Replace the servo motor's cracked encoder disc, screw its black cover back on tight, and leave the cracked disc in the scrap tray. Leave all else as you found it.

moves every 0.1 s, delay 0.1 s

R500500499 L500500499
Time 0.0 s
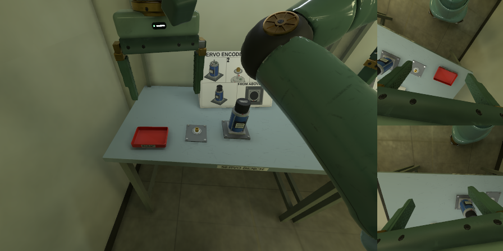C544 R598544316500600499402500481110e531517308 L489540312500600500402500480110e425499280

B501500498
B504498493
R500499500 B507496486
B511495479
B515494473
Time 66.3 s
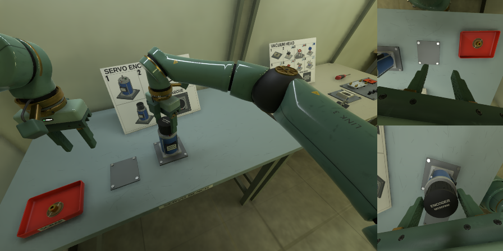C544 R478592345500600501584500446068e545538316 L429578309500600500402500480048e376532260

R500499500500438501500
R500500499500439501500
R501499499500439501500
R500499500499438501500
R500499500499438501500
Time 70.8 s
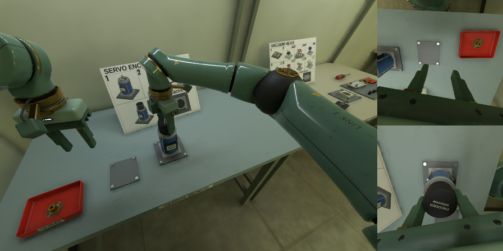C544 R478592345499600501560501420077e545539316 L429577309500600500402500480048e376532260

hold
R502494499500501500500
R501487499
R502476499
R504466498
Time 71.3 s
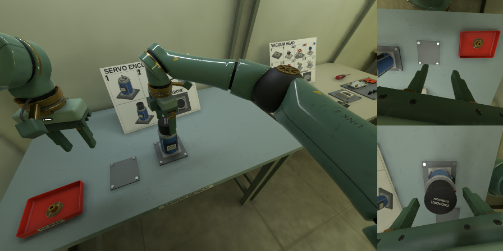C544 R478588345500600500558500418090e545538316 L429577309500600500402500480048e376532259

R515464493
R530471486
R540479482
R543484482
R536488484
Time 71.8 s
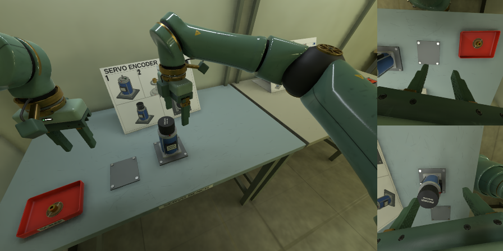C544 R491574339499600501558501418090e557529316 L429577309500600500402500480048e376532259

R527491487
R516494492
hold
R502500499
hold
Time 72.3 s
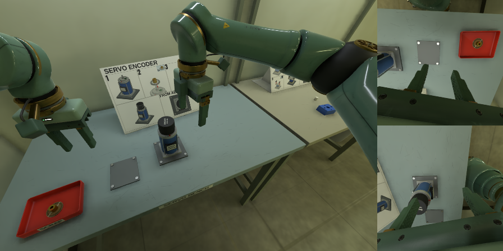C544 R501570335500600501558501418090e570527315 L429577309500600500402500480048e376532260

hold
hold
hold
hold
hold
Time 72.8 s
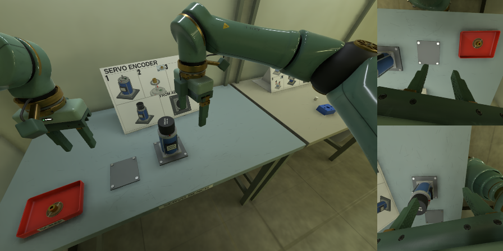C544 R501571335500600500558500418090e570527315 L429577309500600500402500480048e376532260

hold
hold
hold
hold
hold
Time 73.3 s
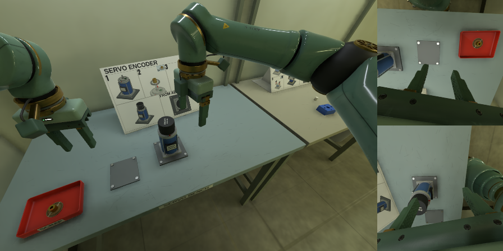C544 R501571335500600500558500418090e570527315 L429577309500600500402500480048e376532260

done
